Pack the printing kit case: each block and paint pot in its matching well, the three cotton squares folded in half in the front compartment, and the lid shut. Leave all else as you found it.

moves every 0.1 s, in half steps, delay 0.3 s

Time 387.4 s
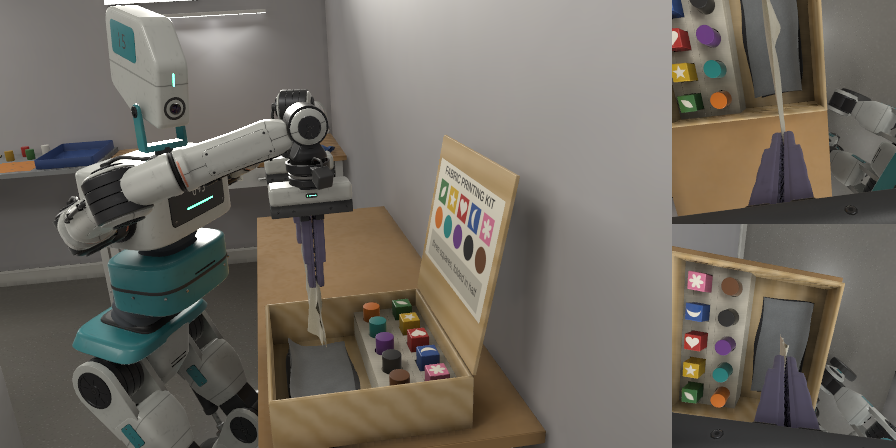C519 R486603469500600501401500485002e414557458 L478603520499600500401499485002e479556593

R503506474 L507506475500502498500
R502506480 L504506480
R501504486 L503504488
R501502494500502500500
L500500498
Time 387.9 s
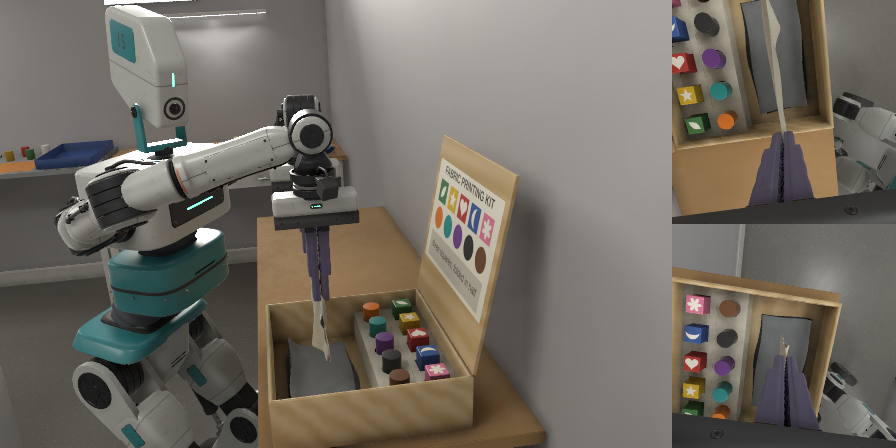C519 R487605461500600500401500487002e415558458 L481605513499600501401499487002e475557585

hold
hold
hold
hold
hold
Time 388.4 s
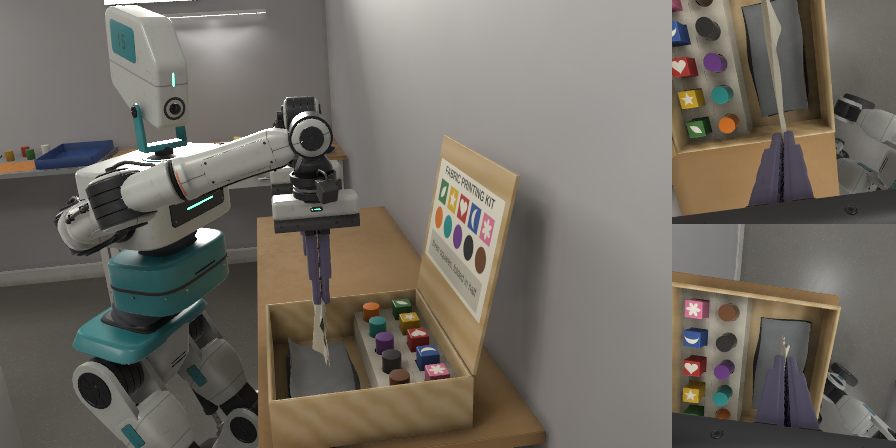C519 R487605460500600500401500488002e415559458 L481605511500600500401500487002e474558583

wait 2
R504508498 L502508500
R506516497 L506516497
R511522495 L511522495
R513526493 L511526495
R515528493 L515530495
R517530494 L517530496
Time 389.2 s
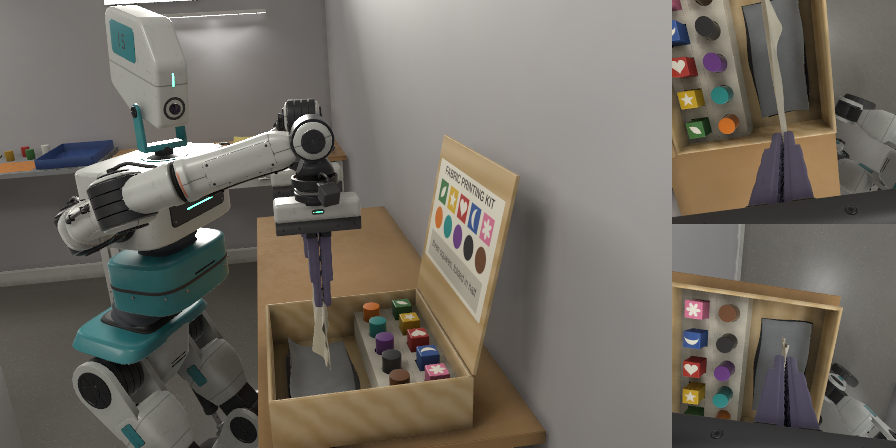C519 R488607460500600500401500488002e416560458 L482607511500600500401500487002e474558583

R519528496 L519528496
R520526498 L520526498
R524526498 L524524500
R528524499 L528524501
R530522499 L530524499
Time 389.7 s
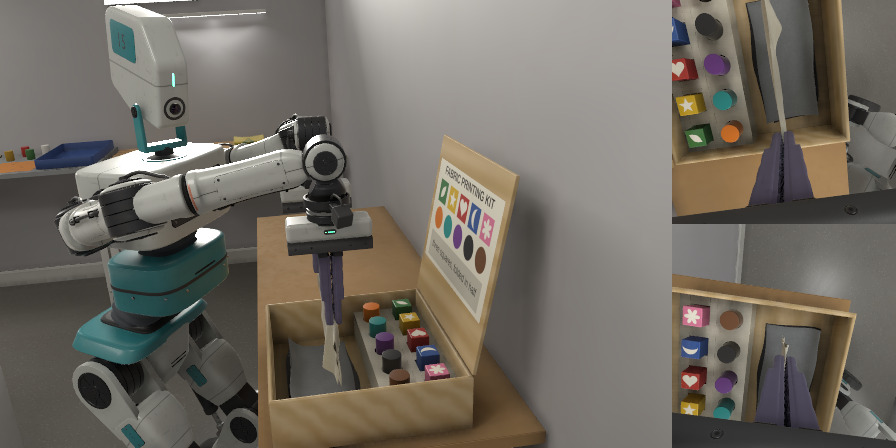C519 R492615458500600500401500488002e419563459 L486615510500600500401500487002e475563582

R530522499 L530522499
R522524500 L522524500
R514526499 L514526501
R506528499 L506528501
R498530500 L496530500
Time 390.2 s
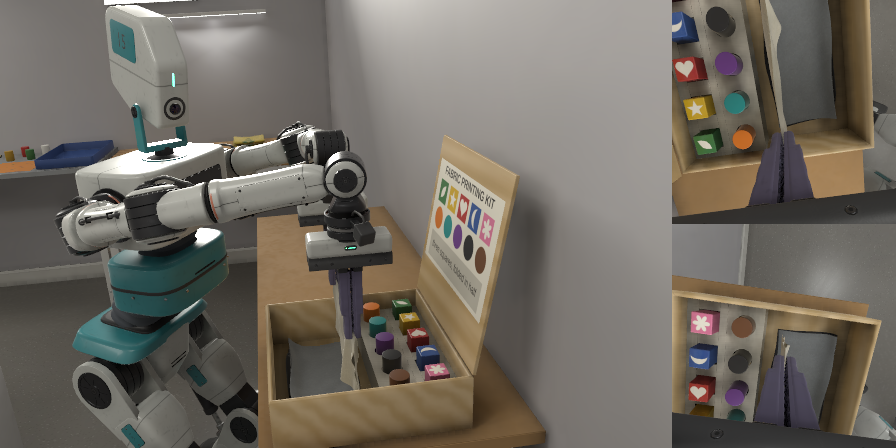C519 R500621458500600500401500488002e426567464 L493621510499600500401500487002e476567581

R484526496 L484526498
R472520495 L474518497
R468516495 L468516495
R470518497 L468520497
R472520497 L472522497
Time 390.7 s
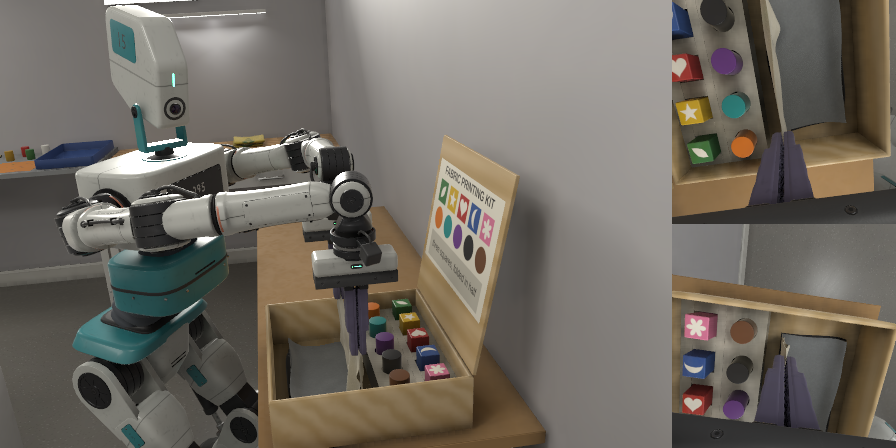C519 R500629458500600500401500488002e426570463 L494629510500600500401500487002e478570582

R474522495 L474522497
R474524495 L474522497
R474524497 L476524498
R476524496 L476524498
R476524496 L476524498
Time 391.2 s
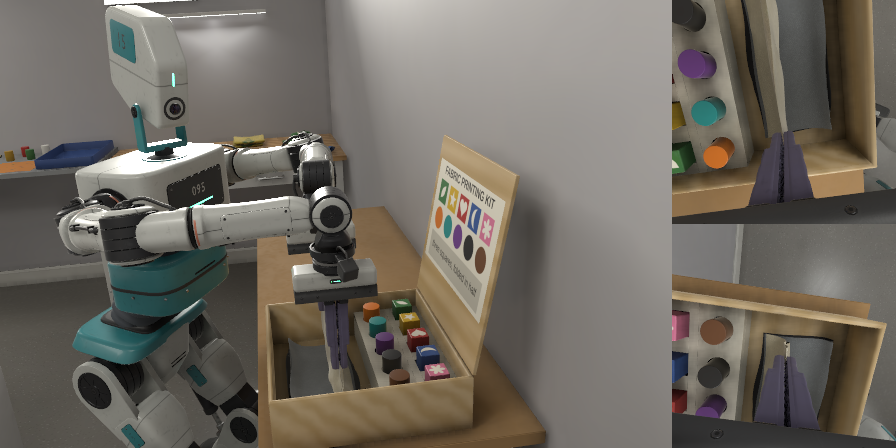C519 R492634457500600500401500488002e417572455 L485635508500600500401500487002e479572583

R476526498 L478526498
R478526498 L478526498
R478526496 L476526498
R478526496 L478526498
R478526496 L478526498
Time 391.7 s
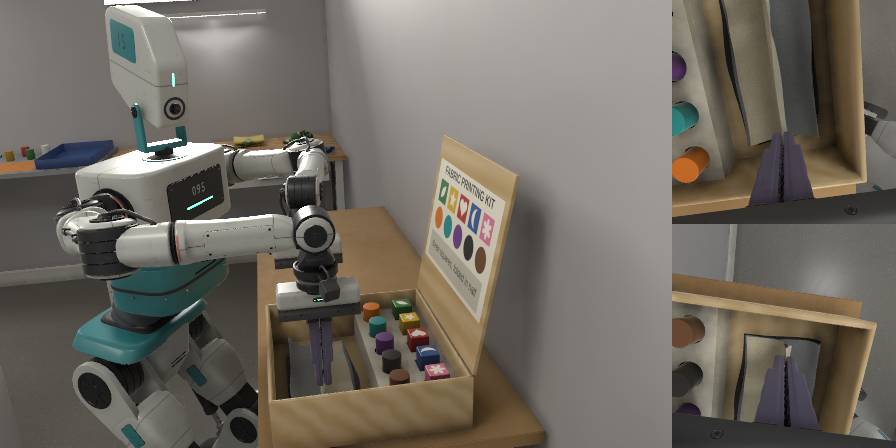C519 R486641456500600500401500488002e411575450 L479641508500600500401500487002e479575583

R478526498e481504490 L478526498
R478524498e479504490 L478524498
R480520496e479506490 L480520496
R482516496e485506492 L482516498
R486512499e488504495 L486512499
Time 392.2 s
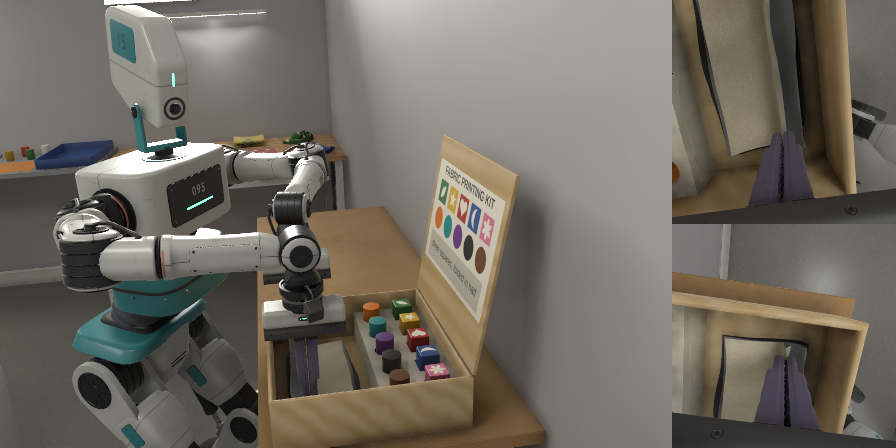C519 R479649455500600500401500488002e404577446 L472649507500600500401500487002e479579581

R494506499e492502497 L492506499
Re498498500 L498502500
R500500500
hold
hold
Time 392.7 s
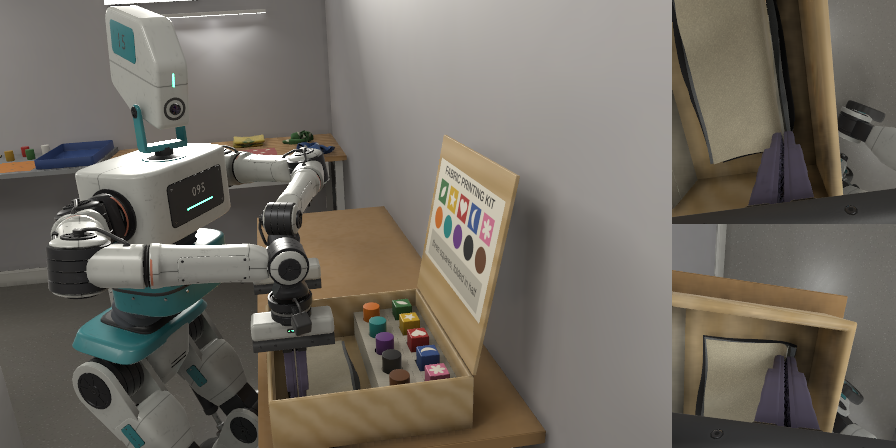C519 R475653455500600500401500488002e401578445 L468653506500600500401500487002e479580581

R500496500 L500496500
R500494500500500500517 L500494500500500500517
hold
hold
hold
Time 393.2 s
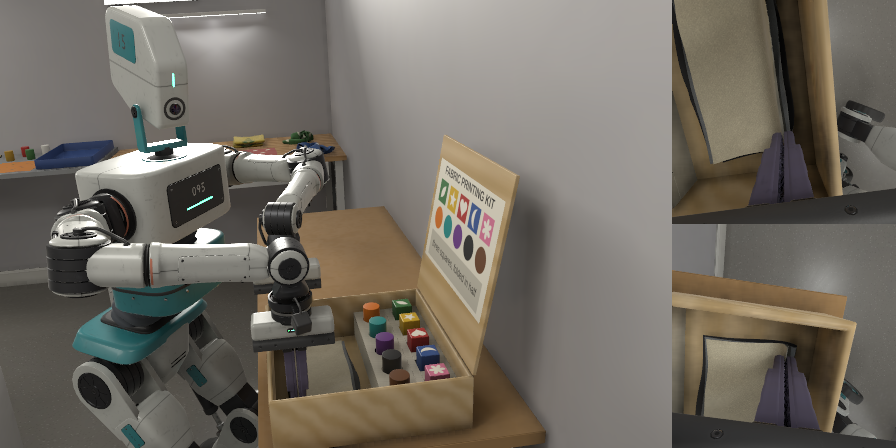C519 R475652455500600500401500488002e401578445 L469652506500600500401500487002e479580581

R500498500 L500498500
R500490500 L500490500
R500480500 L500480500
R500470500 L500470500
R500464500 L500462500
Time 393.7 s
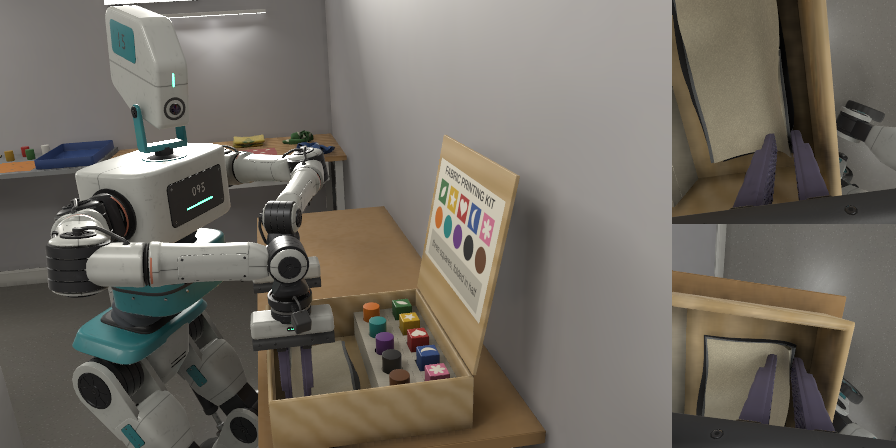C519 R475652455500600500401500488019e401578445 L469652506500600500401500487019e479580581

R500454500 L500454500
R502446500 L500446500
R500436500 L500436500
R500434500 L500436500
R500460500 L500460500
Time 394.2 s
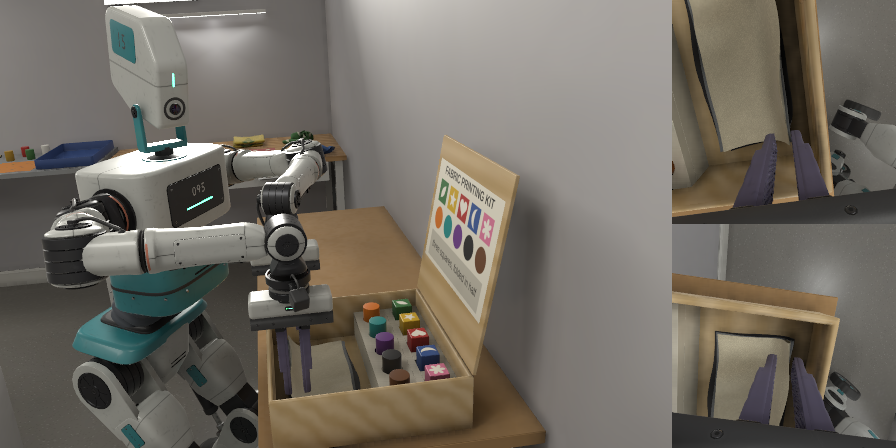C519 R475641455500600500401500488019e401575445 L469641506500600500401500487019e478575581

R500488500 L500488500
hold
hold
R494470501500490500503 L504486504496500500500
R486440503500480500507 L509470509492498499503
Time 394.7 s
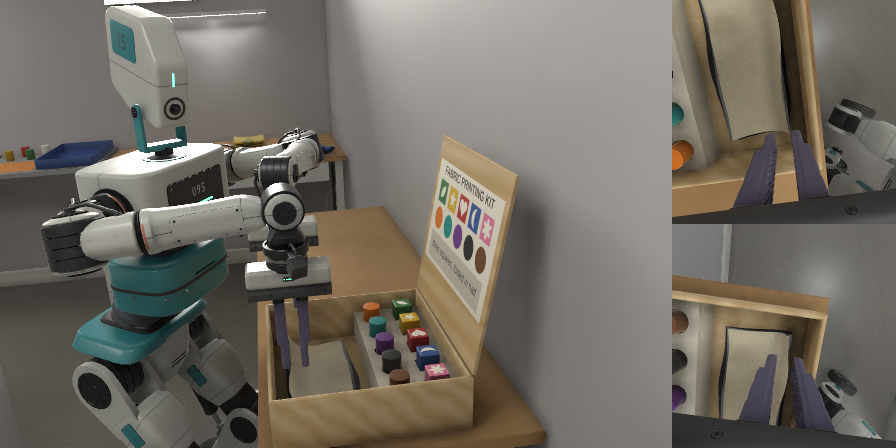C519 R475631455500600500401500488019e401570446 L469631506500600500401500487019e476569581

R484434502500476500500 L513456513488498499500
R484444502500476500508 L515450516484498498507
R484462502500476500500 L522442518480496496500
R483474504500474500500 L530436525476496496508
R483480506500474500500 L535440528474496497500
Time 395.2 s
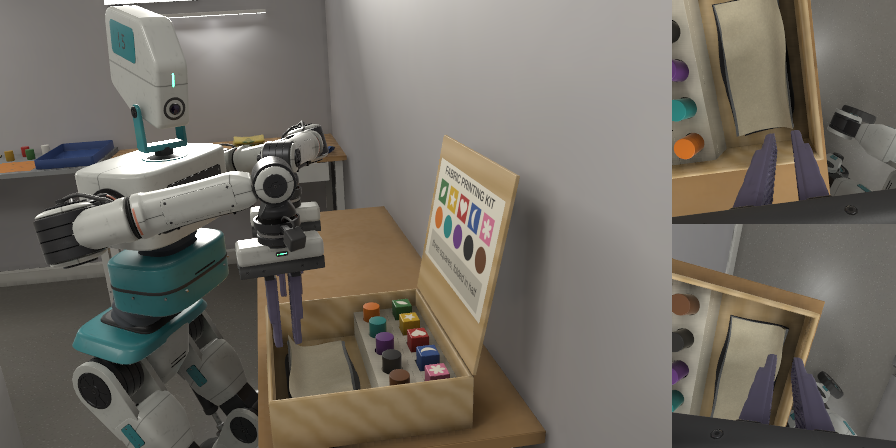C519 R473619455500600500404500473025e400567446 L471623508501600493401500486019e479566586

R483482508500474500503e488490499 L539450530472494497509
R483484506500474502500e488488501 L541454532472494497500
R483484506500476502500 L543454536472496497500
R483484506500476500500 L546458539472496497500
R483486506500474500503 L548460539472494497503
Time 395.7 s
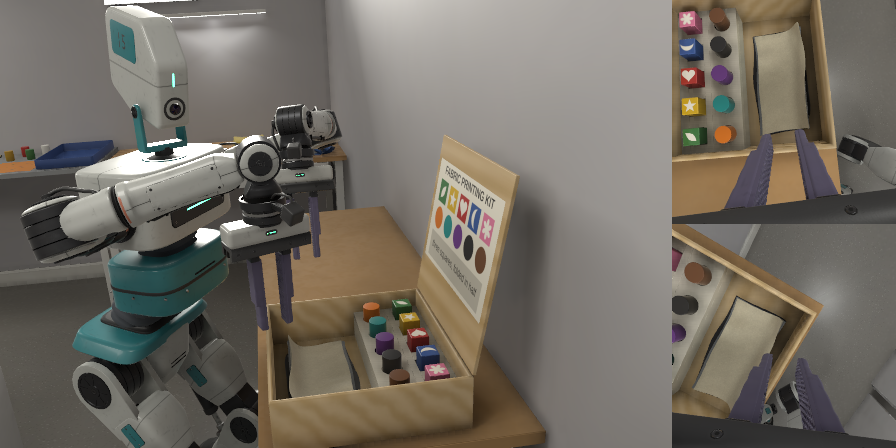C519 R467612457500600500414500448030e396564446 L481606517506594466402499481028e489562611

R485486509500474500500 L550460539470494497500
R485486509500474500500 L554462540470496497500
R483488510500474500500 L554466540472496495500
R483490510502476500503 L555466536472494495500
R483490510502476502500 L557466532472494497500
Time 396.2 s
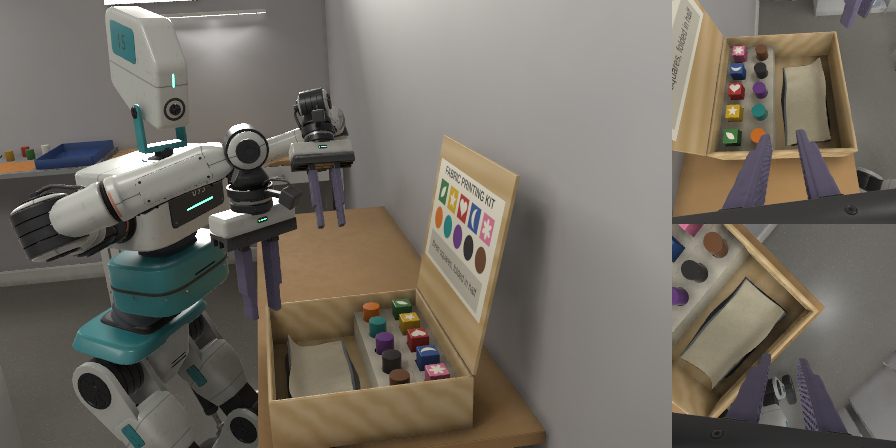C519 R463608459501600500428500431033e393563445 L493596527510582444403497478031e492566632

R485490511500474502500 L557468530472494497504
R485492511500474500500e488490501 L556470526472494497500e486526559
R485492513500474500503e484486500 L556470520470496495500
R485492513500476500500e488490501 L557472514470496495500
R485494513500476500500e490496499 L555474510472494497500
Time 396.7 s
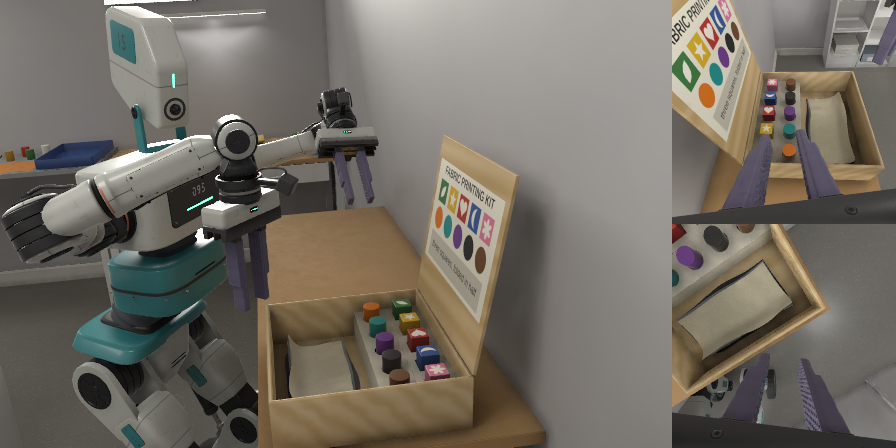C519 R459605462500600500447500415036e391563445 L509587536516564425404494474031e490576652

R485494513500474500500 L554474503472494497500
R484494515500474500500 L554474499470494495500
R484496515500474502500 L556476500470494495500
R484496516502474502504 L554478499470494495500
R486496517502476500500 L552478499470496495500
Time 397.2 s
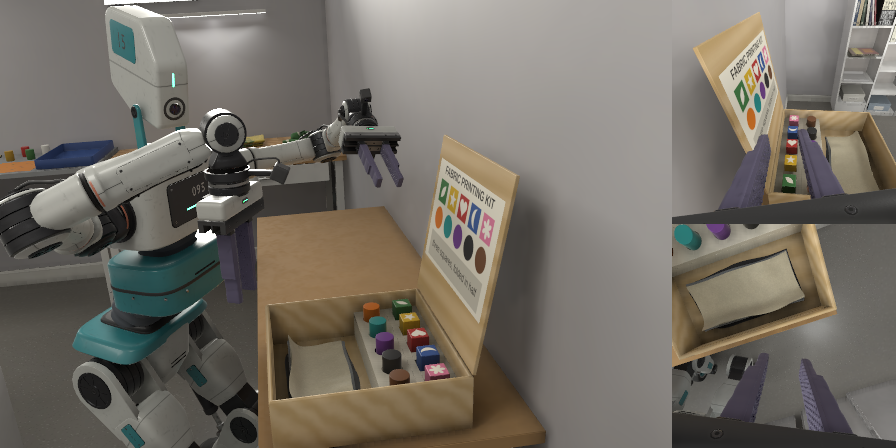C519 R454603466501600500472500404039e387562444 L526578538522537410405489472035e486585663

R486496517500476500506 L550480499472496497500
R486498517500474500500 L545484496476494498500
R484498516500474500500 L537488494480496498500
R484498518500474500500 L529490495484496498500
R488498519500476500500 L522494496488496497500
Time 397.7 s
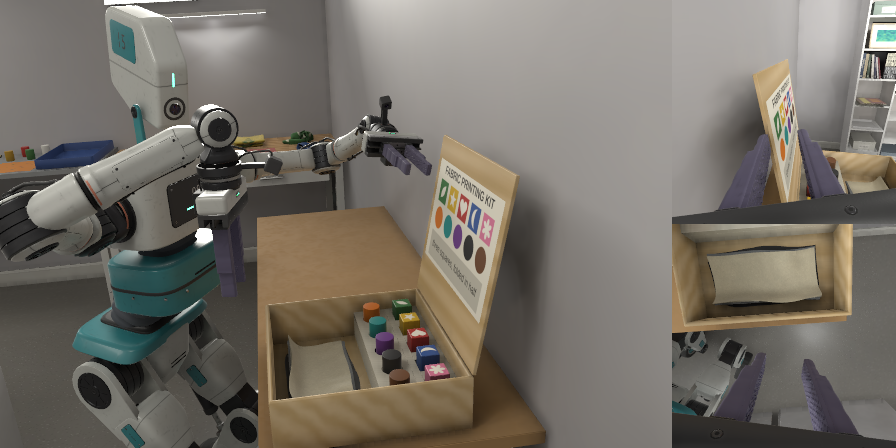C519 R450602470500600500497500400045e385562444 L540572538528512405406485471035e486594662

R493500511 L512496497
R498502502502496500500 L504498500498500500500
hold
R500500500 L500502500
R502500500500500502497
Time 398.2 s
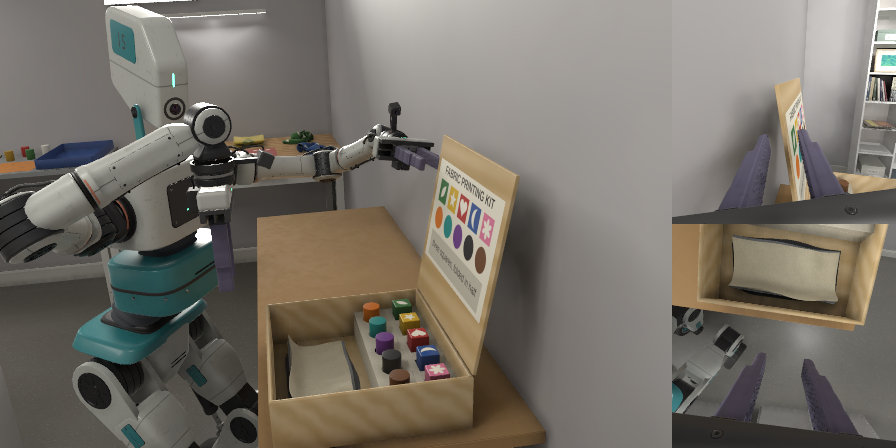C519 R447602474500600500513500401045e384562443 L545571537529503404406484471035e487598660

R511502493
R522506486e506490505
R532510479e509488507
R541512472498500498485
R550520467
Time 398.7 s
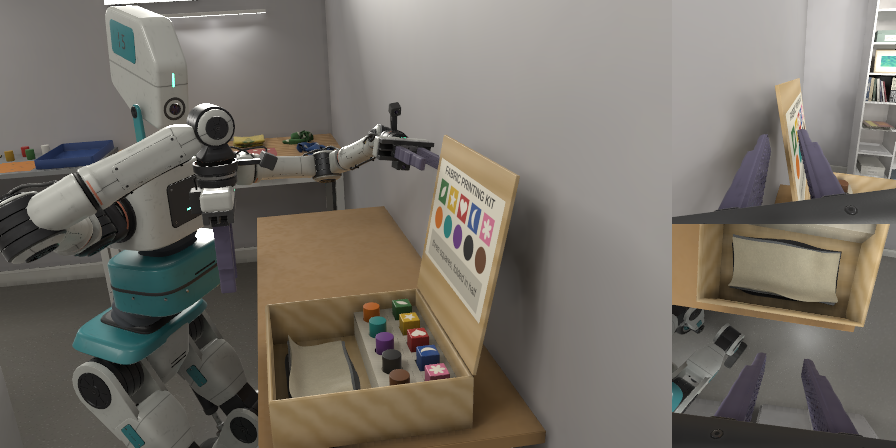C519 R449602473499600500513501401045e385563444 L545571537529503404406483471035e487598660

R556528461500500500490
R560536460
R560542462498502498490
R554552465
R549558469
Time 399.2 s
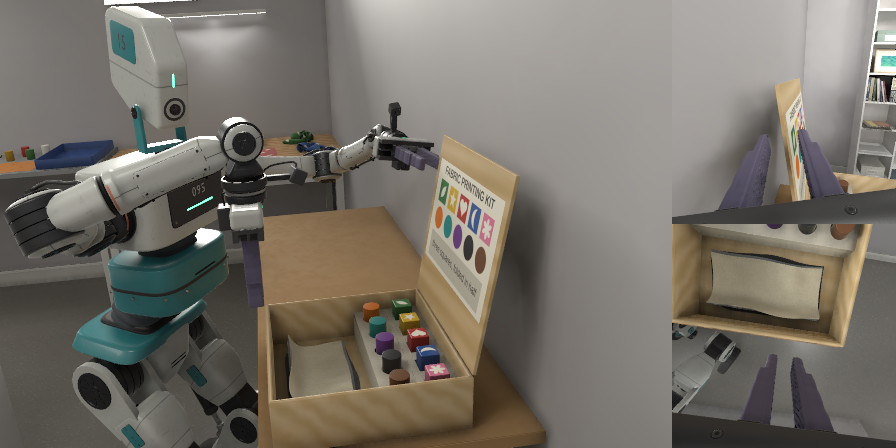C519 R462608464499600501513501401018e392562445 L545571537529503404406483471035e487598660

R543566472
R534572477
R526578483
R521578488500500500503e510526499
R513578493500500500503e508522499
